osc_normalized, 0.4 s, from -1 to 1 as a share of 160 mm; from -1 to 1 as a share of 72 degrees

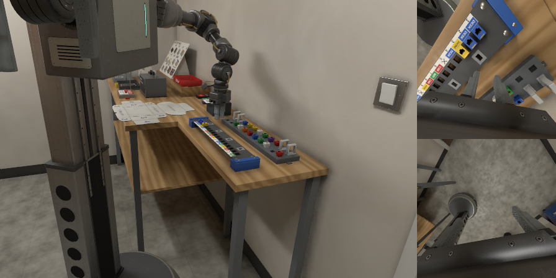R 328 -560 448, 0 0 -100, 0 -100 0, 110. L 310 464 76, -1 0 -100, 41 91 0, 32. Base. Camera 558 -823 479, -21 91 -37, 97 24 3

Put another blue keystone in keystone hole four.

[0.000, 0.000, 0.000, 0.000, 0.000, 0.000, -1.00, 0.484, 0.329, -0.038, -0.001, -0.004, 0.545, 0.41, 0.000, 0.000, 0.000]
